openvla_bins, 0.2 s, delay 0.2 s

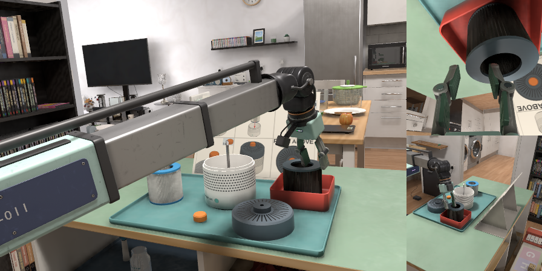R 287 66 936, 34 84 43, -67 -10 74, 43. Camera 405, -8 -97 -21

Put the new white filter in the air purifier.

102 107 130 128 121 125 113
